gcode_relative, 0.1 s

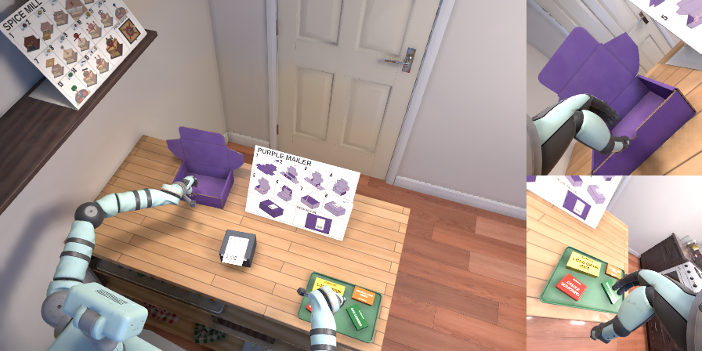R 465 -456 1065, -19 8 -98, 90 -39 -21, 65, tips 12 0 104, 17 78 105, 3 79 105. L 710 232 1008, 23 6 -97, -95 -21 -24, 28, tips 13 -20 104, 18 -61 105, 4 -62 105. Base. Camera -77 -545 2446, 54 30 -79, 46 -89 -3

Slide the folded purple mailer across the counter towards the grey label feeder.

T1 G91 G1 X0.0 Y0.0 Z0.0 A0.0 B0.0 C0.0 S65.6
T2 G91 G1 X3.2 Y1.2 Z-11.6 A0.0 B0.3 C0.0 S30.0
T2 M100 (thumb) 0.0 0.9 -0.1
T2 M100 (middle) 0.0 1.0 0.0
